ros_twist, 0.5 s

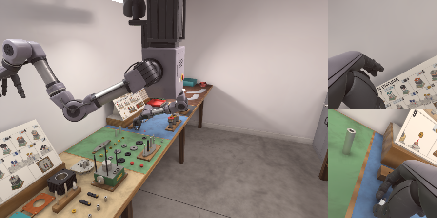R 353 -411 838, 4 9 -100, 91 -41 0, 2, tips 16 34 124, 21 58 124, 5 44 66, -12 41 59, -27 39 54. L 593 425 1370, 0 0 -100, -100 0 0, 96, tips 15 12 123, 26 -105 124, 5 -106 125, -16 -106 122, -40 -102 103. Base. Camera -260 1089 1618, 22 -91 -35, -97 -24 0

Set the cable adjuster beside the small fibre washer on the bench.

right_twist: {linear: {x: 0.001, y: 0.001, z: -0.005}, angular: {x: 0.00, y: 0.00, z: 0.00}}
right_gripper: {position: 0.000}
right_thumb: {thumb_x: 0.001, thumb_y: 0.004, thumb_z: 0.001}
right_index: {index_x: 0.001, index_y: -0.002, index_z: 0.000}
right_middle: {middle_x: 0.000, middle_y: 0.000, middle_z: 0.000}
right_ring: {ring_x: 0.000, ring_y: 0.002, ring_z: 0.000}
right_little: {little_x: 0.000, little_y: 0.000, little_z: 0.000}
left_twist: {linear: {x: 0.000, y: 0.000, z: 0.000}, angular: {x: 0.00, y: 0.00, z: 0.00}}
left_gripper: {position: 0.096}
left_thumb: {thumb_x: 0.000, thumb_y: 0.000, thumb_z: 0.000}
left_index: {index_x: 0.000, index_y: 0.000, index_z: 0.000}
left_middle: {middle_x: 0.000, middle_y: 0.000, middle_z: 0.000}
left_ring: {ring_x: 0.000, ring_y: 0.000, ring_z: 0.000}
left_little: {little_x: 0.000, little_y: 0.000, little_z: 0.000}
cmd_vel: {linear: {x: 0.000, y: 0.000}, angular: {z: 0.000}}
